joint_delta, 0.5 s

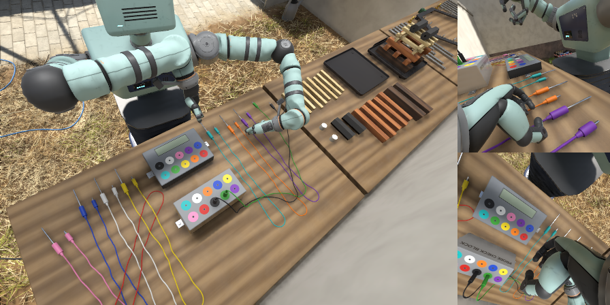R joints 140 37 -77 113 -118 97 89, 445 66 1034, 92 2 -40, -39 26 -88, 11, tips 14 23 91, 15 56 92, 5 37 63. L joints 77 88 -69 94 -68 103 93, 430 309 843, -57 -7 -82, -13 99 0, 10, tips 15 -23 90, 15 -55 91, 5 -36 62. Torso joints 120. Base. Camera 794 -104 1584, -35 32 -88, 46 88 14

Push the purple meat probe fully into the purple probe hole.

R499500500500500500500499t500500500i500500500m500500500 L441548503590535400519501t500500500i500500500 B500500500
